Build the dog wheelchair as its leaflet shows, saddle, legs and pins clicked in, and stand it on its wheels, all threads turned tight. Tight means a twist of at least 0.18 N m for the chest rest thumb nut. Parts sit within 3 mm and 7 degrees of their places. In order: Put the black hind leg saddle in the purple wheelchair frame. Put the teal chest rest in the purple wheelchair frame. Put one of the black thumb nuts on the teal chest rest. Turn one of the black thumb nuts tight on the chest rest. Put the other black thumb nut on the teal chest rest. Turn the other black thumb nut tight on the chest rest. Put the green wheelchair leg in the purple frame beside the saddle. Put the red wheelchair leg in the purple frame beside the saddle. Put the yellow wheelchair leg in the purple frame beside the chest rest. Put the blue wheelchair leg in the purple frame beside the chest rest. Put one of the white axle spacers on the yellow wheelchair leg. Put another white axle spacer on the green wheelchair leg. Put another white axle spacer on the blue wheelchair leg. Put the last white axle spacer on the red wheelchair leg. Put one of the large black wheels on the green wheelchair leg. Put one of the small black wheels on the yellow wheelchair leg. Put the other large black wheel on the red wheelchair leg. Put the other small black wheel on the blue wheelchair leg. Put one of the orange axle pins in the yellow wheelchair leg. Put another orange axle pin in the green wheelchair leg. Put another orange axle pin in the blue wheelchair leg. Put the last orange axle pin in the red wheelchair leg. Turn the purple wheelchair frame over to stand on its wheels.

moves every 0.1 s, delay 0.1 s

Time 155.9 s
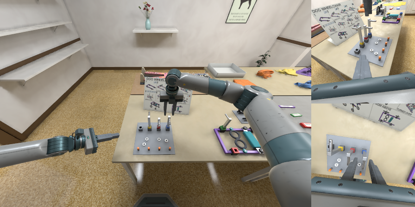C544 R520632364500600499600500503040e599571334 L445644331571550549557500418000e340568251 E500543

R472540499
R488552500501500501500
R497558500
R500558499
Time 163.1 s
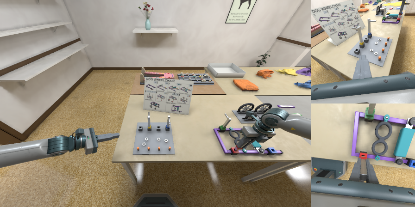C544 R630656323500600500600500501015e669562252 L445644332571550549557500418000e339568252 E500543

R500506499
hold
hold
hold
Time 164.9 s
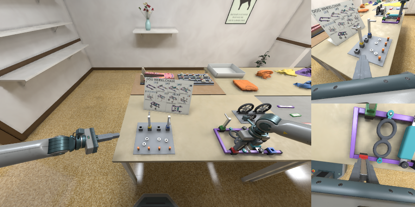C543 R631664324500600500600500501015e669564256 L445644332571550550557500418000e340569253 E500543

R500496499
R500495499
hold
hold
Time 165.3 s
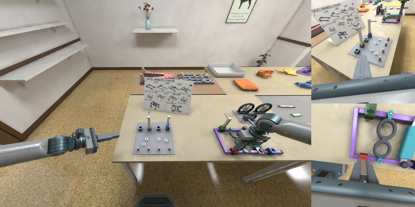C544 R630664323500600499600500502015e668563254 L445644332571550549557500418000e339568252 E500543

R499497499
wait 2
R500499499
R500501499500500500521
hold
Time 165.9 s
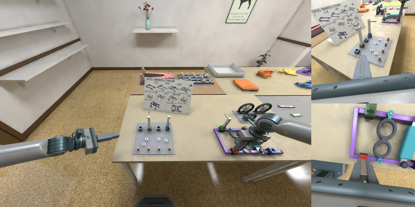C544 R630664323500600499600500502015e668563255 L445644332571550549557500418000e339568252 E500543

hold
hold
R499498499
R499488499
R499474499
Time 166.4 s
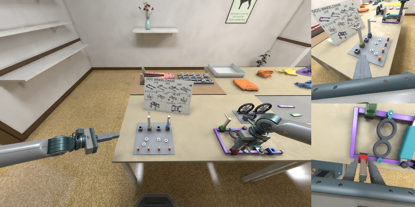C544 R630663323500600499600500502036e668563255 L445644332571550549557500418000e339568252 E500543

R500455499
R499442499
R494437501
R486441503500500500504
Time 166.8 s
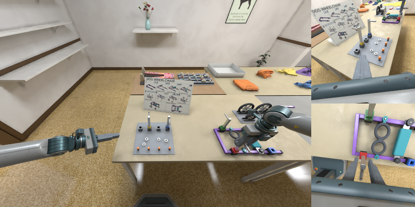C544 R630649323500600499600500502036e669560252 L445644332571550549557500418000e339568252 E500543

R470454508
R454468514
R438481519
R428489522e483515564
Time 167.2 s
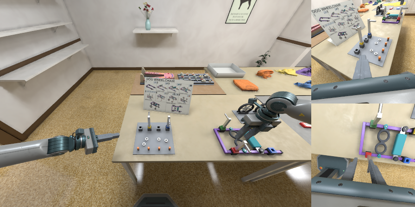C543 R620634327500600500600500502040e669559255 L445644332571550549557500418000e339568252 E500543

R422494523e476516572
R421495523e470515575
R421495523e463516576
R421495523e457515575
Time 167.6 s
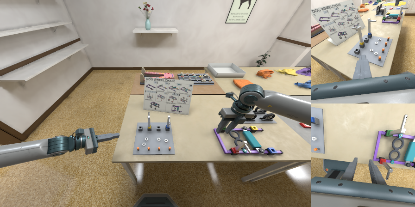C544 R594632334500600499600500502040e661564278 L445644332571550549557500418000e339568252 E500543

R421495523e453512572
R421496523
R421495523
R421496523501499500500
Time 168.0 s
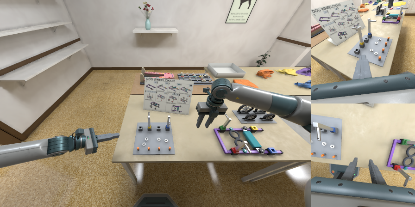C544 R567630342500600499600500502040e645569302 L445644332571550549557500418000e339568252 E500543

R421495523
R421495523
R421495523e429500547
R421495523
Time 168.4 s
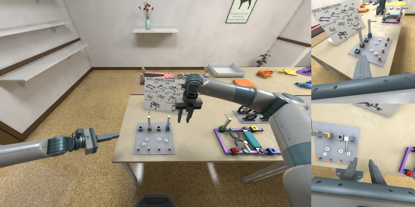C544 R540629349501600499600499502040e623571322 L445644331571550549557500418000e340568251 E500543

R422495523
R422495523
R423496523
R426498522501499501500
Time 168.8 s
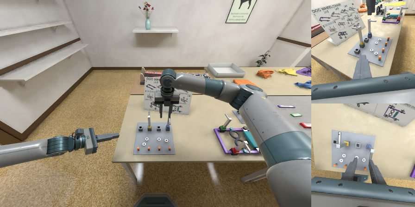C544 R513628357501600499600499502040e598570335 L445644331571550549557500418000e340568251 E500543

R437508519
R452521515
R471538509
R487551504
